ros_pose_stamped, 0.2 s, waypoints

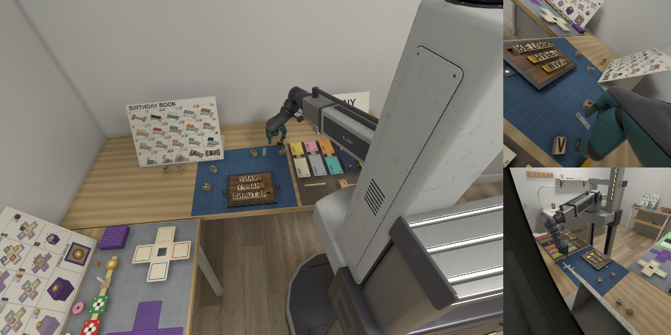R 601 217 86, -2 -3 -100, 3 100 -4, 20, tips 15 20 122, 15 75 123, 6 36 87, -9 31 78, -18 32 70. Base. Camera -271 419 848, 69 -6 -72, -17 -98 -8
pose: {position: {x: 0.6008, y: 0.2171, z: 0.0857}, orientation: {x: -0.017, y: -1.000, z: 0.017, w: 0.011}}
gripper: {position: 0.0203}
thumb: {thumb_x: 0.0152, thumb_y: 0.0202, thumb_z: 0.1220}
index: {index_x: 0.0153, index_y: 0.0748, index_z: 0.1233}
middle: {middle_x: 0.0061, middle_y: 0.0361, middle_z: 0.0871}
ring: {ring_x: -0.0087, ring_y: 0.0312, ring_z: 0.0781}
little: {little_x: -0.0183, little_y: 0.0319, little_z: 0.0701}
base: {forward: 0.0000, left: 0.0000, turn_left: 0.000}

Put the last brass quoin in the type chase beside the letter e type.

pose: {position: {x: 0.6379, y: 0.1939, z: 0.0736}, orientation: {x: -0.174, y: -0.985, z: 0.005, w: 0.001}}
gripper: {position: 0.0208}
thumb: {thumb_x: 0.0153, thumb_y: 0.0199, thumb_z: 0.1220}
index: {index_x: 0.0152, index_y: 0.0748, index_z: 0.1233}
middle: {middle_x: 0.0062, middle_y: 0.0356, middle_z: 0.0866}
ring: {ring_x: -0.0086, ring_y: 0.0309, ring_z: 0.0768}
little: {little_x: -0.0177, little_y: 0.0324, little_z: 0.0700}
base: {forward: 0.0001, left: 0.0000, turn_left: 0.000}
